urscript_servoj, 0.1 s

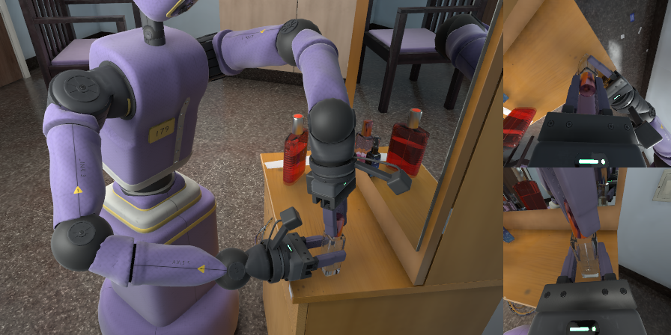R joints 69 37 -79 84 20 14 -140, 514 6 659, 53 84 -8, 85 -53 0, 30. L joints 128 4 -122 65 115 -68 53, 513 6 715, 17 0 -99, 0 -100 0, 21. Torso joints 91. Camera 703 -438 1134, -53 64 -56, 77 63 -1
servoj([1.2104, 0.6438, -1.3844, 1.4706, 0.3418, 0.2476, -2.4469]) # right
rq_move(143) # right
servoj([2.2333, 0.0738, -2.1285, 1.1318, 2.0009, -1.1831, 0.9182]) # left
rq_move(174) # left
set_torso([0.091])

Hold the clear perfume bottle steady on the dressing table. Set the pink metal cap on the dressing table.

servoj([1.2097, 0.6441, -1.3869, 1.4700, 0.3405, 0.2455, -2.4477]) # right
rq_move(252) # right
servoj([2.2543, 0.0769, -2.1094, 1.1220, 2.0113, -1.2149, 0.9068]) # left
rq_move(255) # left
